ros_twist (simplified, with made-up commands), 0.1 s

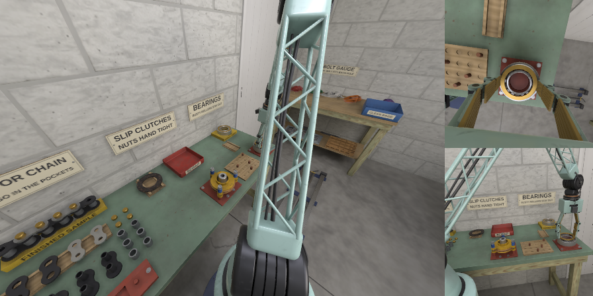R 369 -680 83, 2 1 -100, 0 -100 -1, 104. Base. Camera 36 144 670, 51 -60 -61, -76 -65 0

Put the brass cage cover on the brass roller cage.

twist: {linear: {x: -0.004, y: 0.001, z: -0.001}, angular: {x: 0.00, y: 0.00, z: 0.00}}
gripper: {position: 0.095}
cmd_vel: {linear: {x: 0.000, y: 0.000}, angular: {z: 0.00}}
